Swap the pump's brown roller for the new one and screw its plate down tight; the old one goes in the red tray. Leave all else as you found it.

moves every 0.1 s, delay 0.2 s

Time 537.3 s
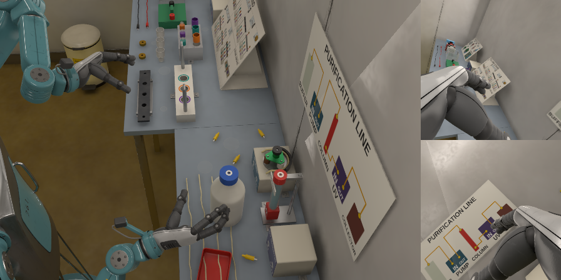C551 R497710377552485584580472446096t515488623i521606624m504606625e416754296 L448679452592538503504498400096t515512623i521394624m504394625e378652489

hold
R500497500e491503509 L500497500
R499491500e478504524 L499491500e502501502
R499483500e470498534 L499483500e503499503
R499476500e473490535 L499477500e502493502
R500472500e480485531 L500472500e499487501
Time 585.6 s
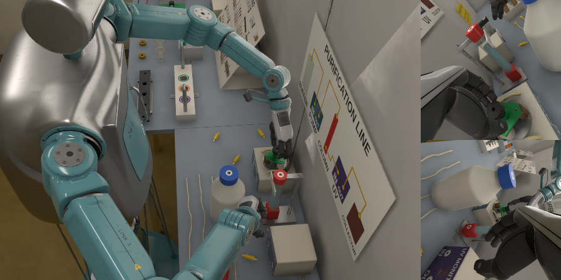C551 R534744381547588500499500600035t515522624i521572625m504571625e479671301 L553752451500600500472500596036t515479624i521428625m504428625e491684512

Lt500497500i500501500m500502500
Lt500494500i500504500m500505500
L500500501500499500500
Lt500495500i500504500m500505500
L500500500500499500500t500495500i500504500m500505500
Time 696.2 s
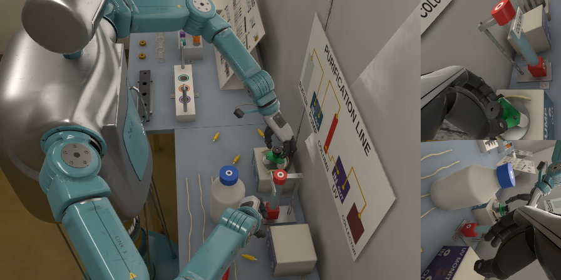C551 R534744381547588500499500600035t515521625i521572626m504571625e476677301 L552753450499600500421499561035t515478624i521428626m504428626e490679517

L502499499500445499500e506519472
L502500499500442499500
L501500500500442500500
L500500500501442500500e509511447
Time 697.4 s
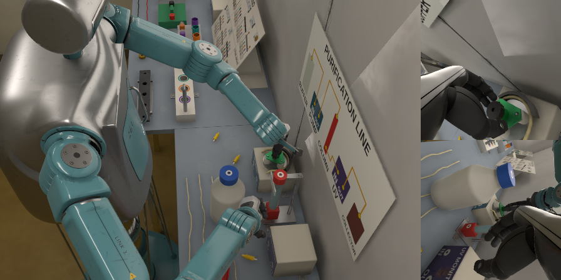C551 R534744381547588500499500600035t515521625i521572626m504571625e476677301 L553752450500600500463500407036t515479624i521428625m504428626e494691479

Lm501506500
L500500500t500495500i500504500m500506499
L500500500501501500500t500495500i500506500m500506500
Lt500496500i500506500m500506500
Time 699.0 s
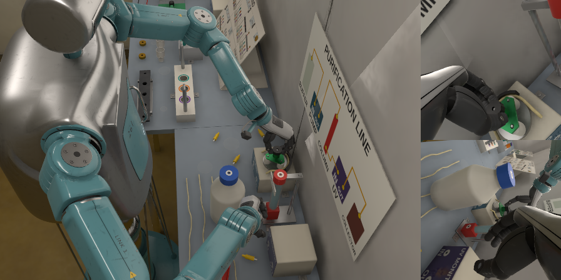C551 R534744381547588500499500600035t515521625i521572626m504571625e476677301 L552753451500600501400500504020t521470624i521433625m503437625e490685512

L500499499499504500500t492479493i500516495m501506498
L500499499500512500500t492478492m501507497e500493506
L500499499500518500500t492478492i500517495
L500499499500520500500t492478492
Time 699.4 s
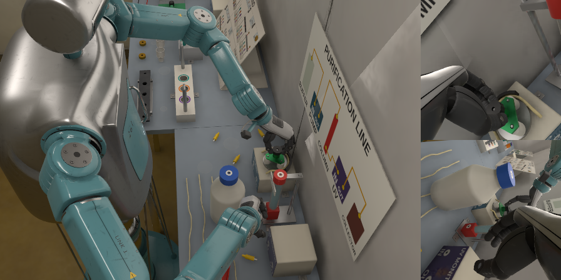C551 R534744381547588500499500600035t515521625i521572626m504571625e476677301 L552753451500600500400500506020t520470624i521434625m503437625e490685512

L500499499499516500500t491478492
hold
hold
Lt490478492i499516495
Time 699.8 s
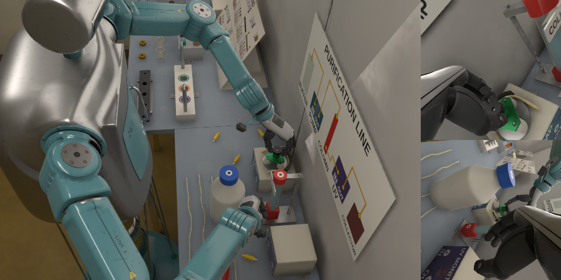C551 R534743381547588500499500600035t515521625i521572626m504571625e476677301 L552753451500600501404500528020t520470624i521434625m503437625e490682516

hold
Lt494484495i499512496m501505498
Lt497494498i500504499m500502499
Lt500501500i501500500m500499500
Lt500501500i501499500m500498500
Lt499502500i500498500m500498500
Lt499502500i500497500m500498500
Lt499505500i500494500m500494500
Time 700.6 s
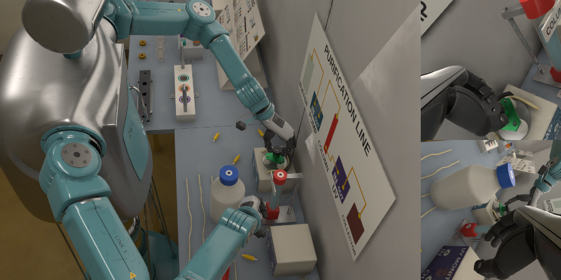C551 R534744381547588500499500600035t515521625i521572626m504571625e476677301 L552753450501600500405501531023t520472624i522433626m503436625e489682516

Lt497507500i500494500m501490500
L500501501501500500500t496506500
Lm501496500
L500500500
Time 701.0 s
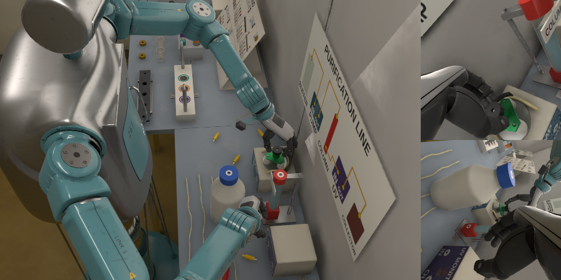C551 R534744381547588500499500600035t515521625i521572626m504571625e476677301 L552752450500600500405501532031t520476624i522429626m503431625e490682516

Lt499501500
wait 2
L500499500
L500492500
L498483501
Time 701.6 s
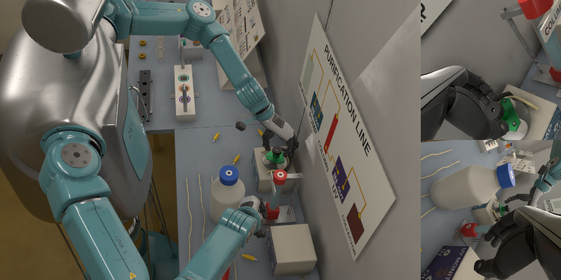C551 R534744381547588500499500600035t515521625i521572626m504571625e476677301 L552752450501600500405500532040t516481624i522426626m504425625e490682516

L491478502499500496500
L483477505499500491500
L475478511498500486500e481498530
L471478515498500483500
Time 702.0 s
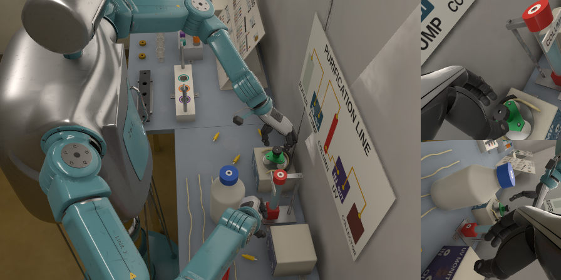C551 R535744381547588500499500600035t515521625i521572626m504571625e476677301 L550746451504600500405504532040t516481624i522426626m504425625e489680518

L470479518498500482500
L472480519498500482500
L477484517498500484500
L482488513498500488500
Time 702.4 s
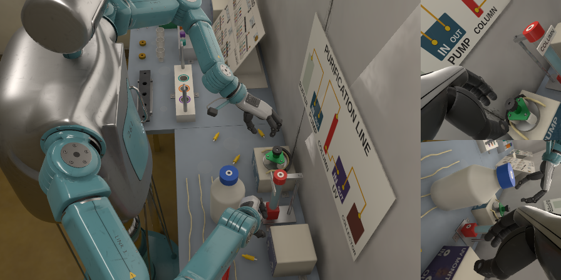C551 R534744381547588500499500600035t515521625i521572626m504571625e476677301 L539736457529596497409528531040t516481624i522426626m504425625e479680532

L490494507499500494500
L497498502500500498500
hold
hold
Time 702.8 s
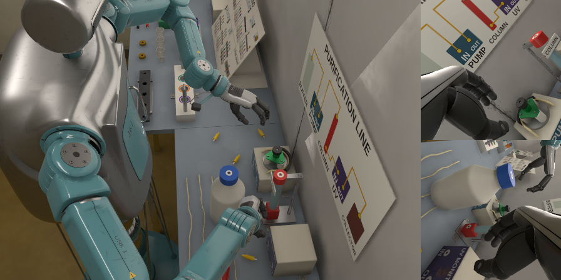C551 R534743381547588500499500600035t515521625i521572626m504571625e476677301 L533731461542591495414541531040t516481624i522426626m504425625e469683540

hold
hold
hold
hold
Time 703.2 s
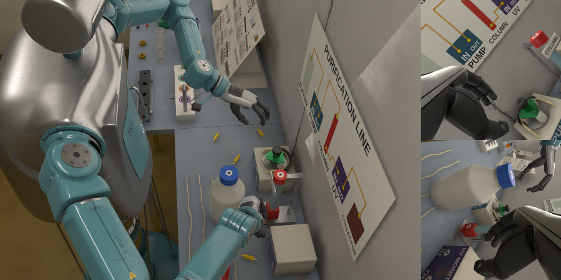C551 R534743381547588500499500600035t515521625i521572626m504571625e476677301 L533732461542591495414541531040t516481624i522426626m504425625e469683540

hold
hold
hold
hold
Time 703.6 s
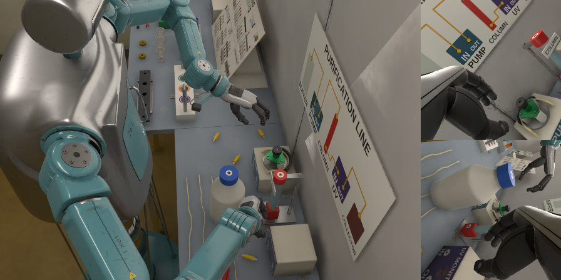C551 R534744381547588500499500600035t515521625i521572626m504571625e476677301 L534732461542591495414541531040t516481624i522426626m504425625e469683540

done
